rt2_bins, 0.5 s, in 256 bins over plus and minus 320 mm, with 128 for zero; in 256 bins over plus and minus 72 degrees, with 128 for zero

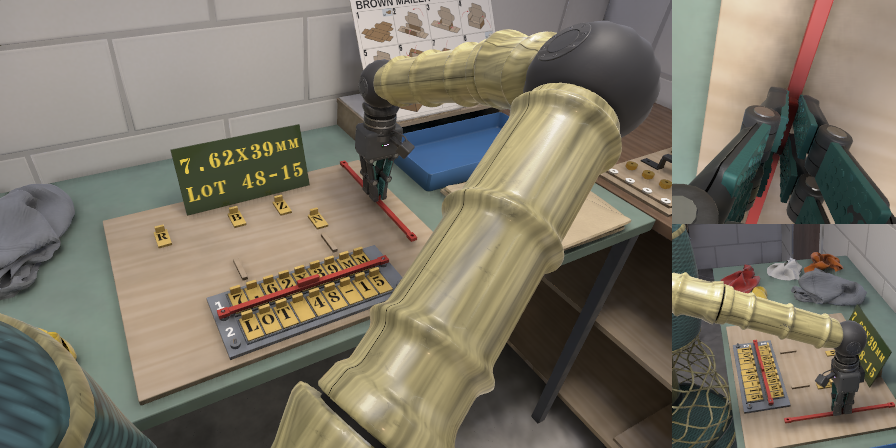R 868 -209 54, 0 -1 -100, -60 80 -1, 7. Base. Camera -9 -295 632, 78 15 -61, 21 -98 2

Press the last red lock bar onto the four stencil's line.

0 90 132 138 129 128 84 254 128 128 128
